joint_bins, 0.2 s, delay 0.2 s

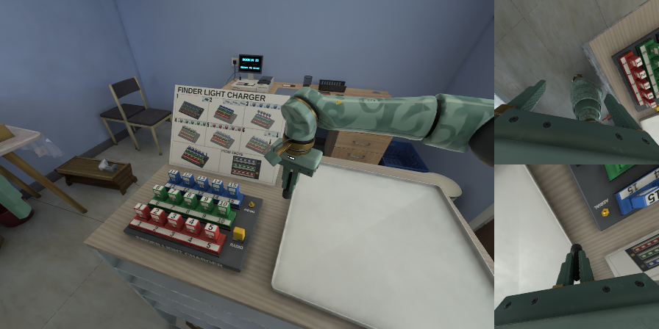R joints 110 35 -101 95 -113 100 -111, 523 -164 107, 0 1 -100, 66 75 1, 10. L joints -10 108 37 119 153 -118 99, 380 377 231, 0 0 -100, 34 -94 -1, 110. Torso joints 283. Base. Head -7 39. Camera 174 -10 470, 78 -9 -62, -11 -99 0

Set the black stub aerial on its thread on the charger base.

130 106 125 113 136 125 65 0 128 128 128 128 128 128 128 255 128 128 128 128 128 128
